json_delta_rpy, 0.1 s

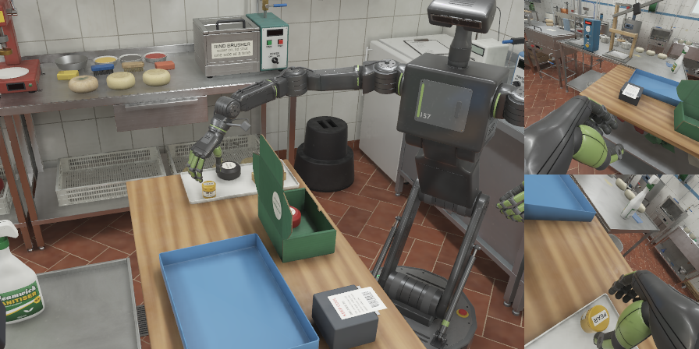R 590 -555 951, 0 0 -100, 99 -11 0, 64, tips 15 7 125, 21 86 126, 4 87 125, -13 87 122, -28 89 109. L 466 296 1108, 11 -70 -71, -99 -15 -1, 24, tips 15 -27 125, 21 -67 126, 4 -66 125, -12 -67 122, -28 -69 109. Base. Camera 1662 456 1786, -70 -52 -50, -60 80 1

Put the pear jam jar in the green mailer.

{"right": {"position": {"x": 0.0, "y": 0.3, "z": -14.0}, "grip": 0.60, "thumb": {"thumb_x": -0.1, "thumb_y": 4.8, "thumb_z": 0.0}, "index": {"index_x": -0.7, "index_y": -5.3, "index_z": 0.0}, "middle": {"middle_x": 0.0, "middle_y": -6.4, "middle_z": 0.1}, "ring": {"ring_x": 0.0, "ring_y": -5.8, "ring_z": 0.0}, "little": {"little_x": 0.0, "little_y": -6.9, "little_z": 0.0}}}
